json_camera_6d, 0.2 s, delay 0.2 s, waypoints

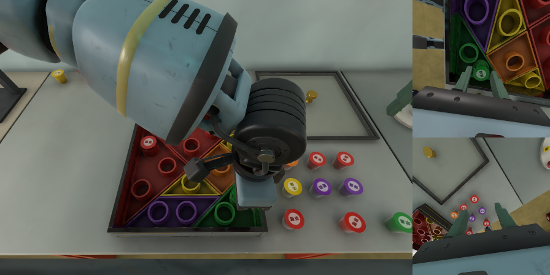R 349 -38 321, 0 58 82, 90 35 -24, 60. L 69 104 378, 0 58 82, 0 -82 58, 42. Base. Head 0 55. Camera 419, 0 -58 -82
{"right": {"position": [0.349, -0.038, 0.321], "rotation": [0.430, -0.737, 0.522, 0.903, 0.354, -0.244], "gripper": 0.060}, "left": {"position": [0.069, 0.104, 0.378], "rotation": [-1.000, -0.001, 0.006, 0.005, -0.817, 0.577], "gripper": 0.042}, "base": [0.000, 0.000, 0.000], "head": [0.002, 0.958]}

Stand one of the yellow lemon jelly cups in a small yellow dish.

{"right": {"position": [0.348, -0.038, 0.321], "rotation": [0.430, -0.737, 0.522, 0.903, 0.354, -0.244], "gripper": 0.060}, "left": {"position": [0.030, 0.062, 0.363], "rotation": [-0.951, 0.237, -0.200, -0.309, -0.779, 0.545], "gripper": 0.045}, "base": [0.000, 0.000, 0.000], "head": [0.000, 0.956]}
